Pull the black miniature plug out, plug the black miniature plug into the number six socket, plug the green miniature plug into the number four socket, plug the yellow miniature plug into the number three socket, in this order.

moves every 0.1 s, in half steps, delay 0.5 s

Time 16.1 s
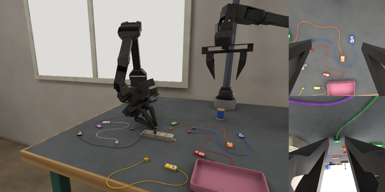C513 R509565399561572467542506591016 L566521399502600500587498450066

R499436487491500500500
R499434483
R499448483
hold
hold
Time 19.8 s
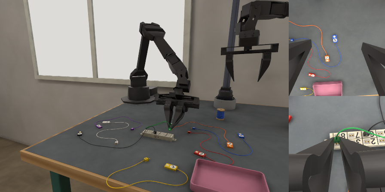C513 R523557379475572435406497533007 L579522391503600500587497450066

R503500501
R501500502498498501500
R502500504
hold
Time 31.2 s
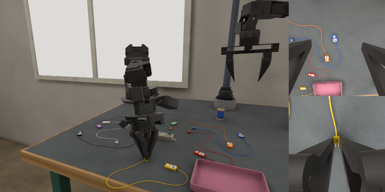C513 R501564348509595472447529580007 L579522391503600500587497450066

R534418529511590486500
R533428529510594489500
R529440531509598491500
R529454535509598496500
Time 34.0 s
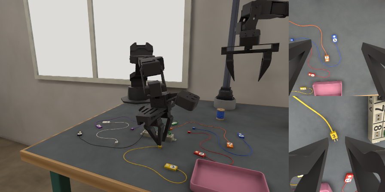C513 R511562363514599497547496588022 L579522391503600500587497450066

R499450492463496466500
R500452489471500478500
R500452489
hold
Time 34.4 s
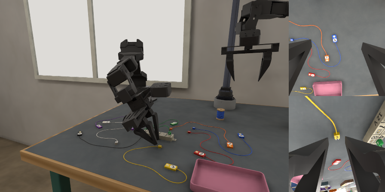C513 R508562363549587493524495597022 L579522391503600500587497450066

hold
hold
R507454490488504499500
R515458494
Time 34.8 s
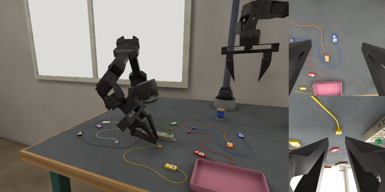C513 R508561364564575483520505598022 L579522391503600500587498450066

R521466493488508499500
R524476496490508498500
R521494497492506497500
R515504500495502498500
R508498499
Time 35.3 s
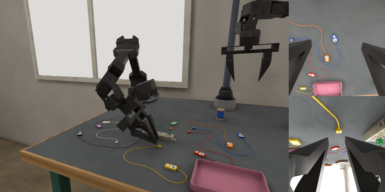C513 R508561364565574482521506598022 L579522391503600500587498450066

R505494498497500499500 L499472498499500507500
hold
hold
R501464488494500501500
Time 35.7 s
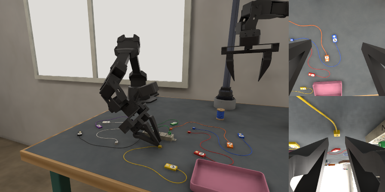C513 R510564364565573478525507597022 L579522391503600500587498450066

R499446483488502503500
R498442481489502505500
hold
hold
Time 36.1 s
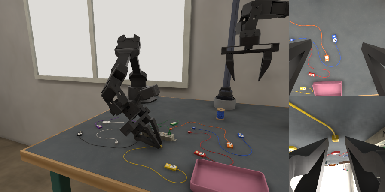C513 R511566364565573478526507596022 L579522390503600500587497450066

hold
hold
R503446481487500501478
hold
hold
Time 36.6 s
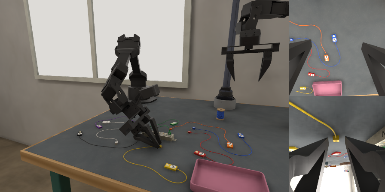C513 R510565364563574477526507596022 L579522390503600500587497450066

hold
hold
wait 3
R505438482
R504424485
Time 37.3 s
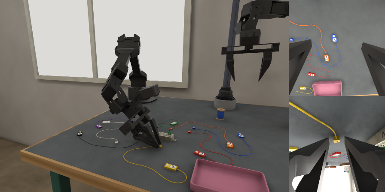C513 R510565364563574477526507596016 L579522390503600500587497450066

R504414485
R506412484
R506422484
hold
hold
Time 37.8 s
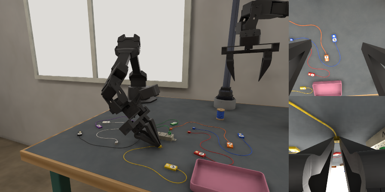C513 R510565364563574477526507596007 L579522390503600500587497450066

hold
R508420488489498505500
R510398489489494514500
R516388497487482541500
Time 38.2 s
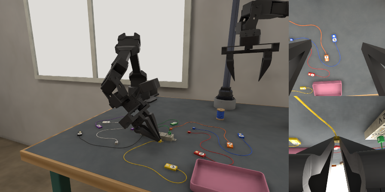C513 R510561364563574477526508596007 L579522390503600500587497450066

R522396506486470567500
R527420517483458586500
R528440523480450594500
R522448521473444593500
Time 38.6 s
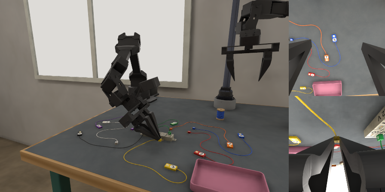C513 R510560364562575477526507596007 L579522390503600500587497450066

R514448516466440592500
R510448517462436587500
R511450519459432581500
R514450522457426576500
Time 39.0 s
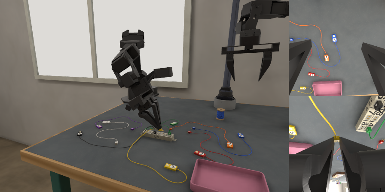C513 R511552367541590484512513599007 L579522390503600500587497450066

R515452524457422571500
R514452522457418567500
R516454521459418562500
R514458518464422553500
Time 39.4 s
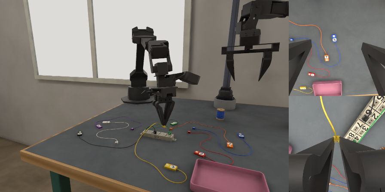C513 R514551371499598480472519594007 L579522390503600500587497450066

R512466517468430542500
R510488513478448529500
R509506509488466518500
R511506504493480510500
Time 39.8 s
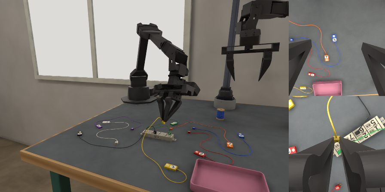C513 R516549375473586457431514571007 L579522390503600500587497450066

R512496501
hold
hold
hold
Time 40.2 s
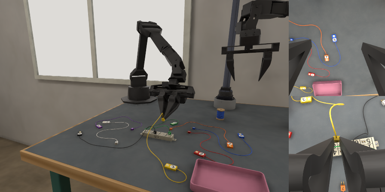C513 R517549379473571435408500538007 L579521390503600500587497450066

R510478507495500498500
R513474514493500499500
R514492518495498498500
R514512516496496500500
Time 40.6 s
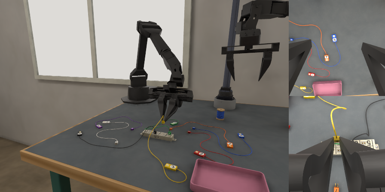C513 R517551380476569432405497531007 L579521390503600500587497450066

R505516502495498498500
R497512488
R496506482
R493496479
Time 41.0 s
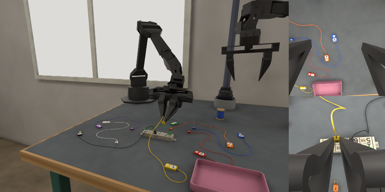C513 R518552381475569432405496531007 L579521390503600500587497450066

hold
hold
hold
hold
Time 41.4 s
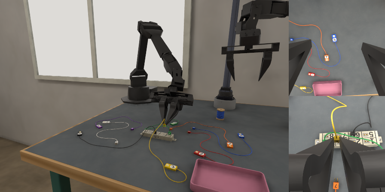C513 R519555382476569431405497530007 L579521390503600500587497450066

R500490491
R500498496497500499500
R497502499
R496506500
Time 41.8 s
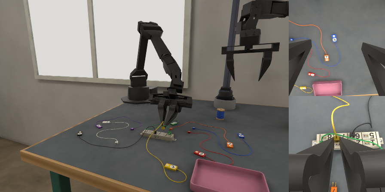C513 R518557381476569432405497530007 L579521390503600500587497450066

hold
R495502498
R493500499500500500500
R494502501
R494502501
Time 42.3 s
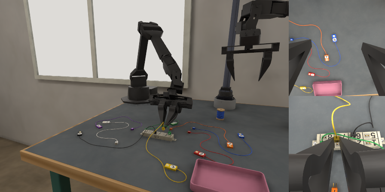C513 R518557381476569432405497530007 L579521390503600500587497450066

hold
hold
hold
R501498497
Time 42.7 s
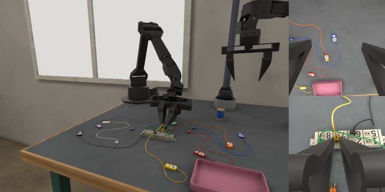C513 R518559381476569432405497530007 L579521390503600500587497450066

R506496493497502499500
R508498492
R508502494
R508504494498500496500
R508504494
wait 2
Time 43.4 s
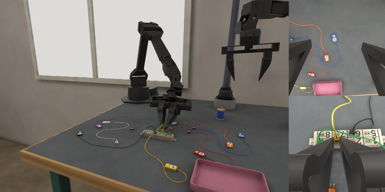C513 R518559381476569432405496530007 L579521390503600500587497450066

hold
R500506500502498499500
R491514504503500501500
R490516507
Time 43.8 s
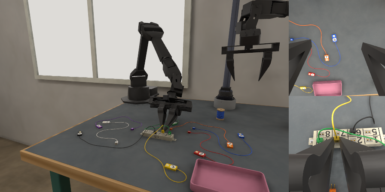C513 R518560381476569432405497531007 L579521390503600500587497450066

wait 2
R495498498499500498500
R500482491495500498510
R502478490495500498507
hold
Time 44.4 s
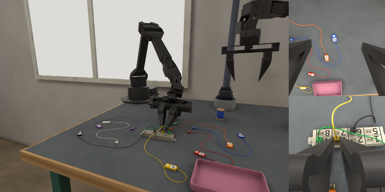C513 R518561381476569432405497530007 L579521390503600500587497450066

hold
R503474492
R508454503
R512426512493500499526
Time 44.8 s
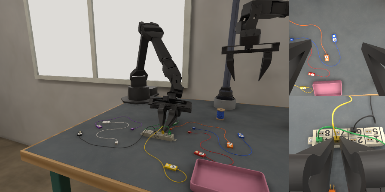C513 R518561381476569431405496530009 L579521390503600500587497450066

R510378507488500499500
R502344495488502497500
R489342481
R483352466489504494500
R481378462
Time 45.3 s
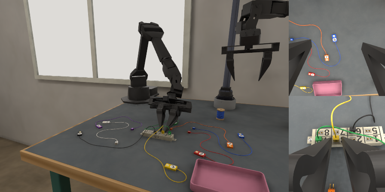C513 R518560382475569432405496530014 L579521390503600500587497450066

R484402468
R491426475
R497442484
hold
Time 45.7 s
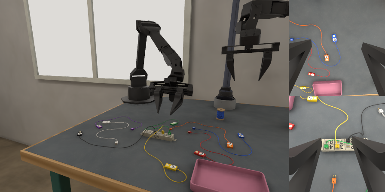C513 R518543382475567430405495529040 L579521390503600500587497450066

R500456489490500498500
hold
hold
hold
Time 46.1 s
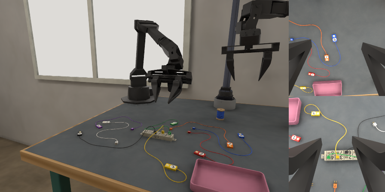C513 R515535379474567431405496531040 L579521390503600500587497450066

hold
hold
hold
hold
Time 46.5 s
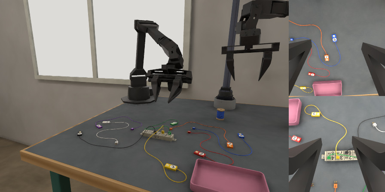C513 R515534379474567431405496531040 L579521390503600500587497450066

hold
hold
hold
hold
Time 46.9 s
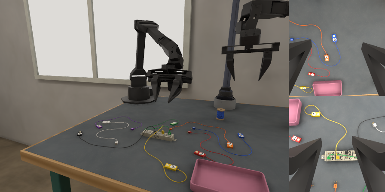C513 R515534379474567431405496531040 L579521390503600500587497450066

hold
hold
hold
hold
hold
hold
hold
hold
R500458491
done
